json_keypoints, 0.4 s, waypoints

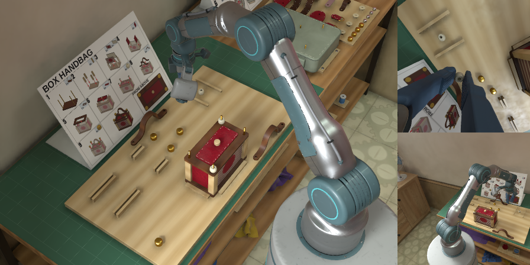R 650 -87 117, -3 2 -100, -80 59 4, 18. Camera -260 774 1404, 45 -46 -76, -71 -70 0
{"arm": {"points": [653.6, -89.4, 237.0, 665.3, -98.1, 116.4, 634.5, -75.3, 117.8]}}

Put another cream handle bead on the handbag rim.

{"arm": {"points": [504.8, -83.6, 311.5, 507.4, -87.0, 191.1, 491.7, -74.2, 192.1]}}
